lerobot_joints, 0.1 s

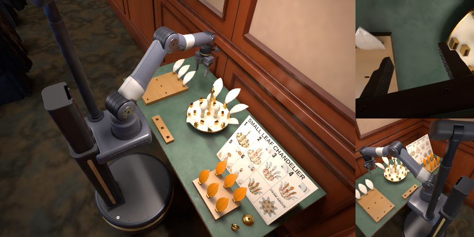R joints -16 59 47 0 81 0, 623 163 172, -12 -4 -99, 28 -96 0, 67. Torso joints 559. Base. Camera -55 -752 1096, 31 55 -78, 88 -48 1
{"j1.pos": -16.1, "j2.pos": 59.4, "j3.pos": 46.7, "j4.pos": 0.0, "j5.pos": 81.1, "j6.pos": -0.1, "grip.pos": 61, "t1.pos": 558.7, "forward.pos": 0.0, "left.pos": 0.0, "turn_left.pos": 0.0}

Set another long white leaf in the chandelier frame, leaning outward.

{"j1.pos": -20.8, "j2.pos": 60.5, "j3.pos": 47.3, "j4.pos": 2.3, "j5.pos": 79.6, "j6.pos": 14.1, "grip.pos": 61, "t1.pos": 558.6, "forward.pos": 0.0, "left.pos": -0.1, "turn_left.pos": 0.0}
